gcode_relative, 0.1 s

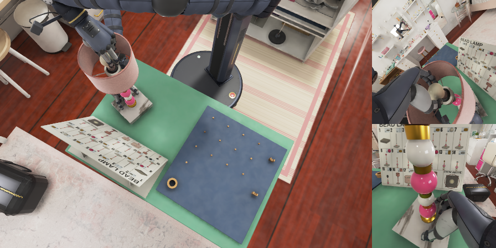R 550 41 43, -14 57 -81, 97 23 0, 58, tips 16 -3 125, 15 97 125, 6 43 75, -10 41 66, -22 39 59. L 548 56 405, -3 4 -100, 27 -96 -5, 37, tips 15 -20 124, 24 -72 126, 6 -72 125, -10 -42 56, -22 -42 51. Base. Camera 602 554 1081, -18 -24 -95, -80 60 0

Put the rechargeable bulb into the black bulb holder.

T1 G91 G1 X0.0 Y0.0 Z0.0 A0.0 B0.0 C0.0 S42.7
T2 G91 G1 X0.0 Y0.0 Z0.0 A0.0 B0.0 C0.0 S22.1
